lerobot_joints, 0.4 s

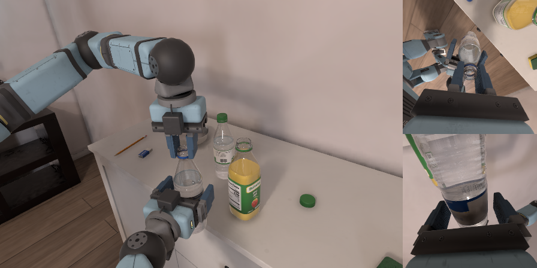R joints 73 -1 -93 91 -21 -28 95, 525 300 161, 43 90 0, -90 43 0, 88. L joints 118 55 -105 111 108 -92 -49, 527 302 265, 0 0 -100, 97 -23 0, 25. Torso joints 209. Camera 574 -153 538, -2 88 -47, 100 -3 -9
{"right_j1.pos": 73.2, "right_j2.pos": -1.2, "right_j3.pos": -93.0, "right_j4.pos": 90.9, "right_j5.pos": -21.2, "right_j6.pos": -28.1, "right_j7.pos": 95.0, "right_grip.pos": 94, "left_j1.pos": 117.6, "left_j2.pos": 54.9, "left_j3.pos": -105.0, "left_j4.pos": 111.4, "left_j5.pos": 107.5, "left_j6.pos": -91.9, "left_j7.pos": -48.7, "left_grip.pos": 27, "t1.pos": 209.0}

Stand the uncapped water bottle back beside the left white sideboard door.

{"right_j1.pos": 73.1, "right_j2.pos": -1.1, "right_j3.pos": -93.0, "right_j4.pos": 90.9, "right_j5.pos": -21.3, "right_j6.pos": -28.1, "right_j7.pos": 94.9, "right_grip.pos": 94, "left_j1.pos": 118.7, "left_j2.pos": 58.2, "left_j3.pos": -107.2, "left_j4.pos": 107.9, "left_j5.pos": 106.6, "left_j6.pos": -92.9, "left_j7.pos": -39.4, "left_grip.pos": 22, "t1.pos": 209.7}
